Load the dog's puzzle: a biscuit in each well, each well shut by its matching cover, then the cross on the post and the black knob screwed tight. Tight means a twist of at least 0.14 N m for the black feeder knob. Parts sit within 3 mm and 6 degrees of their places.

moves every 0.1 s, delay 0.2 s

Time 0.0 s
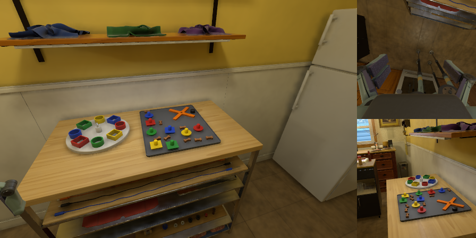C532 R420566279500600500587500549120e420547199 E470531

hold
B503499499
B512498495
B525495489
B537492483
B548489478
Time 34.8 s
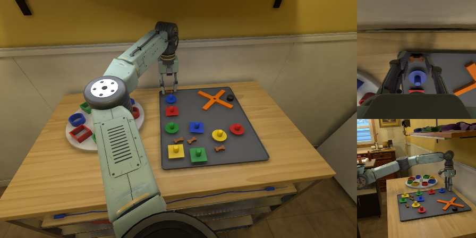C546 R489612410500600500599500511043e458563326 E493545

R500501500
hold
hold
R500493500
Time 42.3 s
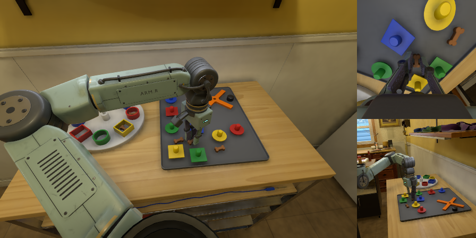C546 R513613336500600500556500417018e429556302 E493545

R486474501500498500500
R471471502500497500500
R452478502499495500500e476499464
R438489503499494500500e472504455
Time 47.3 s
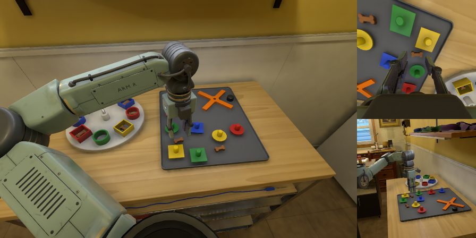C546 R500604336500600500408500462043e422558293 E493545

R501506501
R501513501
R501518500
R500519500e499507500
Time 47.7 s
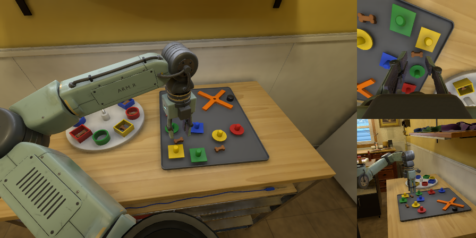C546 R500605337500600500408500461043e422559293 E493545

R500515500
R500509500
R500504500500500500489
hold
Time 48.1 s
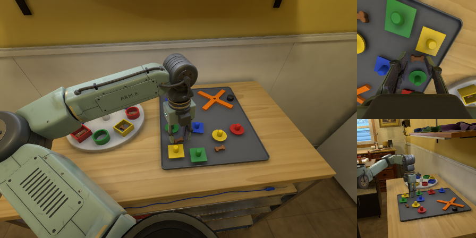C546 R500611337500600500408500461043e422561293 E493545

R500501500
hold
hold
R500492500
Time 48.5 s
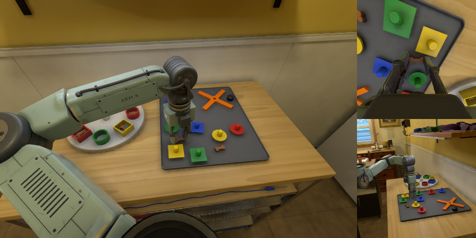C546 R500612337500600500408500461035e422562294 E493545

R497483500500498500500
R486474500500492500500
R471472500500484500500e490485475
R453479500500474500500e483488461
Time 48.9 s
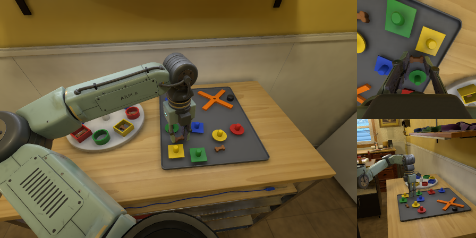C546 R500608337500600500409500459034e421559292 E493545

R438488500500466500500e479493450
R431496500500462500500e481498448
R428499500500460500500e485500450
R428500499500459500500e489500454
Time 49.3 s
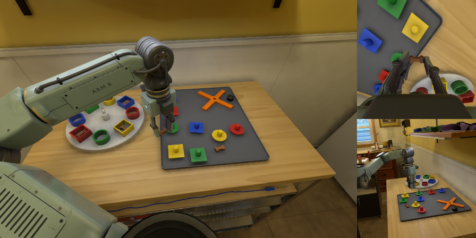C546 R479601337500600500431500428034e413557273 E493545

R428501499499460501500e493498460
R430501500499461501500e496496466
R436501500500464501500e498497474
R454501500500474501500e499498484
